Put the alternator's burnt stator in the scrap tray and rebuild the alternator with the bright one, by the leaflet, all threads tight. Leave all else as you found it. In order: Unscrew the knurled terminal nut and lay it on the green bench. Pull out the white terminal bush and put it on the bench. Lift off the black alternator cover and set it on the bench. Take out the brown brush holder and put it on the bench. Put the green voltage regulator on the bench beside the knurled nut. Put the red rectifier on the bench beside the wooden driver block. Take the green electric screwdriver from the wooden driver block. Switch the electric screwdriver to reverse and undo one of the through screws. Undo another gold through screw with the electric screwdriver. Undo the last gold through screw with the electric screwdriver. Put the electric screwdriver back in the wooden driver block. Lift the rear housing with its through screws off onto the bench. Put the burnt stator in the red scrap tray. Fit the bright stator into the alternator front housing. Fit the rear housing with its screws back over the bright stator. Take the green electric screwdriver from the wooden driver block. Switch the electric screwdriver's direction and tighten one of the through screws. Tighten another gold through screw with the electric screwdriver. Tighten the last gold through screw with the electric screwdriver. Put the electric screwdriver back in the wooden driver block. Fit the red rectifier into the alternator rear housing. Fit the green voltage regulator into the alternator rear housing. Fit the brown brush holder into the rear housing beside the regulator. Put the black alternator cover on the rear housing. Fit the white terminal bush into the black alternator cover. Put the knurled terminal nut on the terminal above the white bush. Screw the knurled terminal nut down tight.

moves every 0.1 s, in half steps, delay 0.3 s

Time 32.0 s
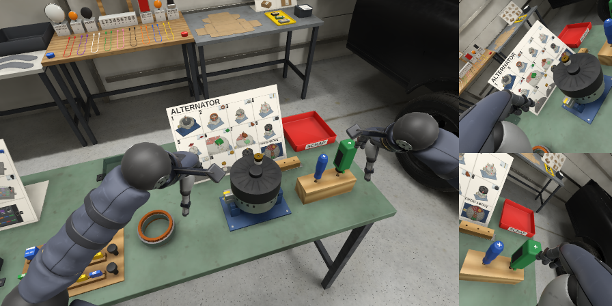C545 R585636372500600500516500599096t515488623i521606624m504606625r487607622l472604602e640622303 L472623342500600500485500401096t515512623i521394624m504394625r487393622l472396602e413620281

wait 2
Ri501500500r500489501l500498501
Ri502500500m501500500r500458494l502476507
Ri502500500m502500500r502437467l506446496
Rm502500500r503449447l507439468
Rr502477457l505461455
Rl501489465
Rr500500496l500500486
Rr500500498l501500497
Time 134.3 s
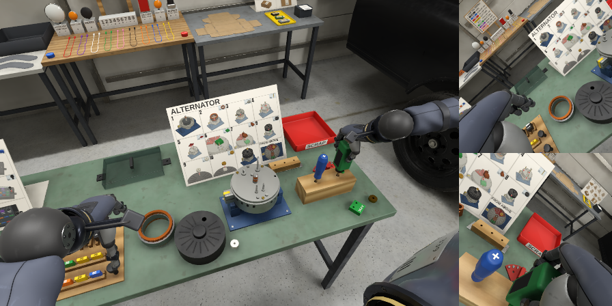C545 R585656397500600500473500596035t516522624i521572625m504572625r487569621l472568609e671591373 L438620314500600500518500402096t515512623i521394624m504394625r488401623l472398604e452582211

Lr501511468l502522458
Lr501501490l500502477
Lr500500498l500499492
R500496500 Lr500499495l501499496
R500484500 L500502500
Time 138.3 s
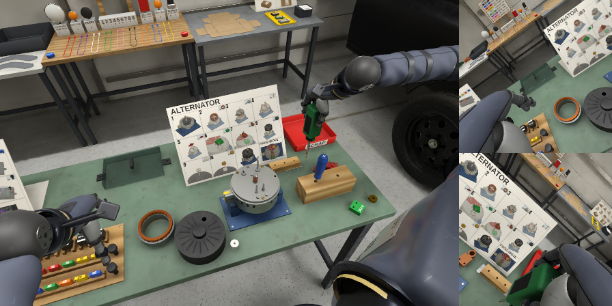C545 R552624406500600500459500591035t515521624i521571625m504572625r488570621l472568609e642580398 L434620319514599506530501405096t515512623i523394624m506394625r490460566l479461560e448580214

R406452485502490501500e406472515 L555494574516492468500
R406452485501492502500e407474508 L557494573516492468500
R408452485501492502500e409472501 L559494575516494468500
R413452486501490502500e411472494 L559494575516494468500
R419456488500492500500e421478492 L559496575514494469500
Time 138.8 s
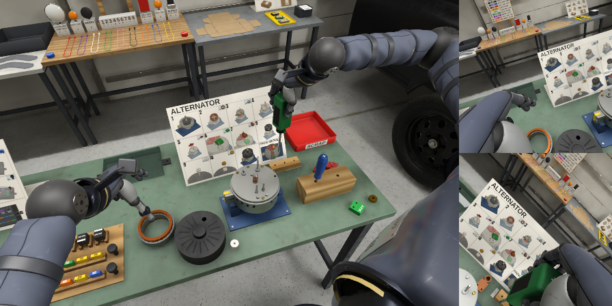C545 R526611402500600500452500588035t515521624i521571625m504572625r488570621l472568609e616573404 L451618340541589520537504407096t515512623i523394624m506394625r490460566l479461560e442578227

R439466491501494502500e443482491 L559496575513494467500
R460478493501496502500 L559496575515494466500
R484488496 L561494576516494468500e490504567
R498494499 L561494576516492470500e493502569
L561496576514492469500e496502572
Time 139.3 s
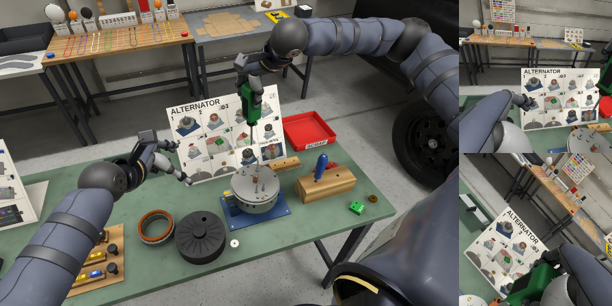C545 R507602399500600500446500584035t515521624i521571625m504572625r488570621l472568609e597568402 L468616361564569533543503410096t515512623i523394624m506394625r490460566l479461560e438578243

L559496575514494469500e500496579
Rt503540485 L550496567513494473500e506474579
L546498558512494476500e514444583
L536496546511496480500e517448572
L525496535508496485500e512474549
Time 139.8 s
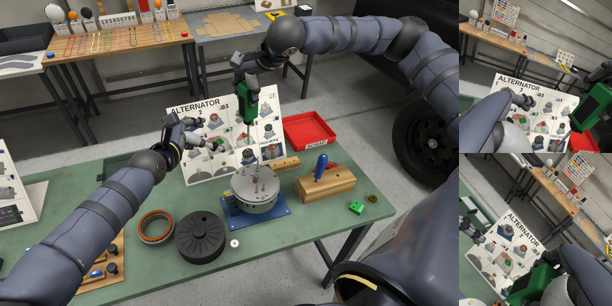C545 R506601399499600501446499584035t515521624i521571625m504572625r488570621l472568609e597567402 L485614382578543545549501413096t515512623i523394624m506394625r490460566l479461560e438577264

L516500518e509490531
L506500505501498498500e503498510
Le501500502
L499500498
hold
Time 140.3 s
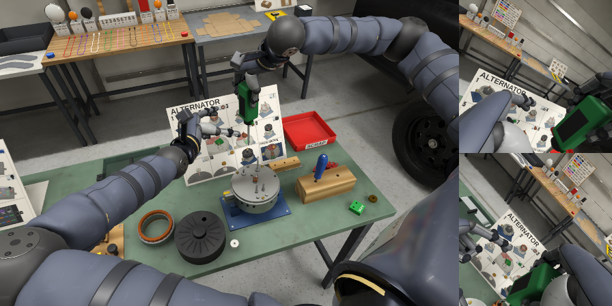C545 R507602399499600500446499584035t515521624i521571625m504572625r488570621l472568609e597568402 L491613390581531549551500414096t515512623i523394624m506394625r490460566l479461560e440570276

L511504503
L524510505
L540520509500498500500
L552526514500496500500
L555528517e524486555
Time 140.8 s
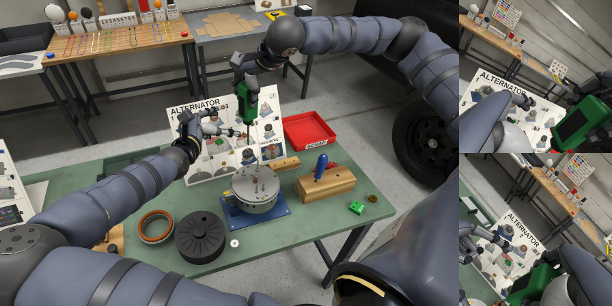C545 R506601399499600501446499584035t515521624i521571625m504572625r488570621l472568609e597567402 L493614391581531549552500414096t515512623i523394624m506394625r490460566l479461560e441568279

L551524519500498500500e523498550
L543516511e519496538
L530506497e512492521
L521502486
L515500481
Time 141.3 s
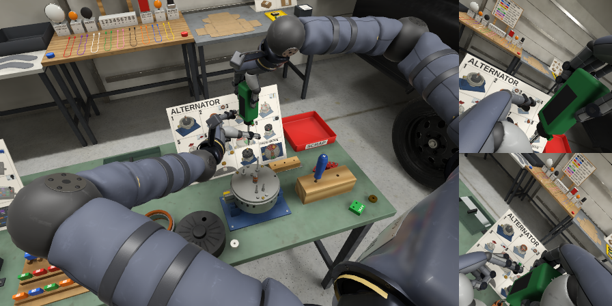C545 R507601399499600500446499584035t515521624i521571625m504572625r488570621l472568609e597568402 L506621395580531551553500415096t515512623i523394624m506394625r490460566l479461560e448565293

L515500479
Rt504540484 L515500479i501503501
L510500485i501504502
L507498494500500500500i501506502
L499498504i501508503
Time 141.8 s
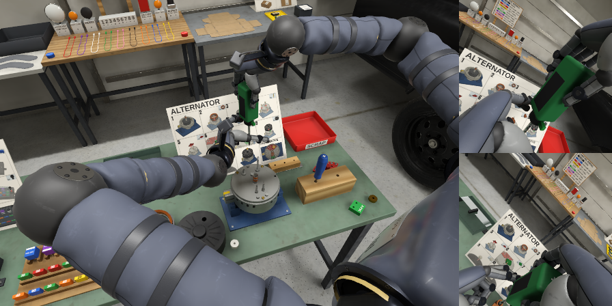C545 R507601399500600500446500584035t515520624i521571625m504572625r488570621l472568609e597568402 L511621391580531551554500416096t515512623i523390623m506394625r490460566l479461560e449562293

R499498502502500501500t505542484r500495499 L492498517i501508503
R499498502 L479496521i502506502
L468492518
L451486504i501500500
L439482484i500495498
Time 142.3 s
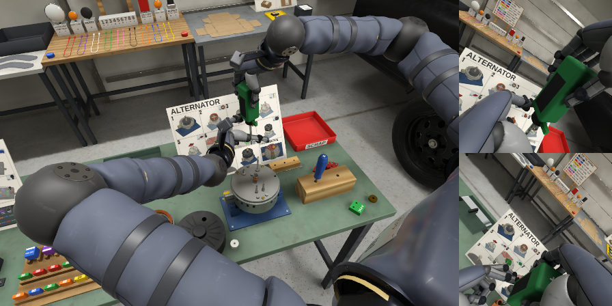C545 R507601399500600500446500584035t515520624i521571625m504571625r488569621l472568609e597568402 L509621393580531551554500416096t515512623i523398626m506394625r490460566l479461560e448564293

L443480477i500493498
L457484481
L476492490i500495498
L493496498
hold
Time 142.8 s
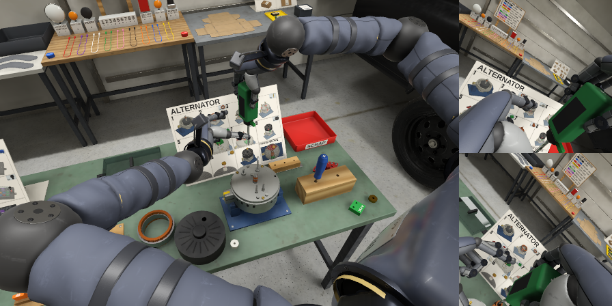C545 R506601399499600501446499584035t516520624i521571625m504571625r488569621l472568609e597568402 L495617391580531551554500416096t515512623i524396625m506394625r490460566l479461560e442568281

hold
hold
hold
hold
hold
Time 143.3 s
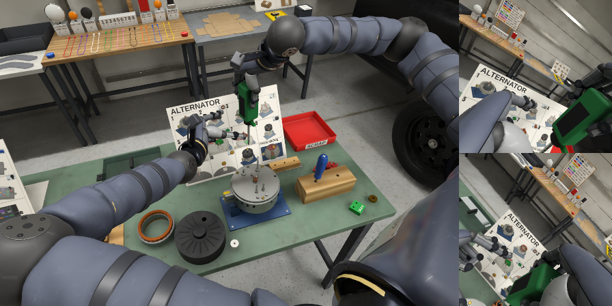C545 R507601399499600501446499584035t516520624i521571625m504571625r488569621l472568609e597568402 L494617391580531551554500416096t515512623i524398626m506394625r490460566l479461560e442569280

L502498499
L501498498
hold
Rt503541484
R503498497 L497500497
R515502494499496498500 L490502488497502505500
